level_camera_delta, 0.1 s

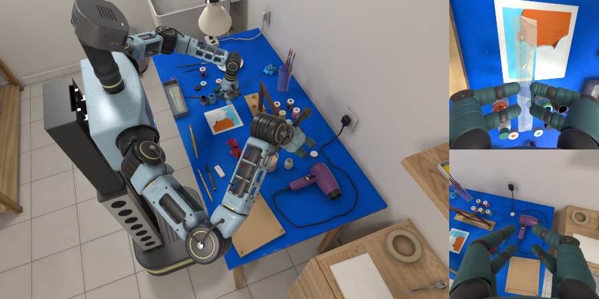R 191 744 527, 52 77 37, 57 1 -82, 24, tips 19 -20 131, 19 20 131, -19 20 131, -19 -20 131. L -43 1122 1061, -18 98 -7, -92 -20 -33, 11, tips 19 15 108, 19 -12 108, -19 -12 108, -19 15 108. Base. Camera 1185, -4 83 56, 100 5 0

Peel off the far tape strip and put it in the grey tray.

R500500500500500500499t500500500i500500500m500499500r500500500 L458478548501500497498t500499499i500500500m500502499r500498499 B500500500
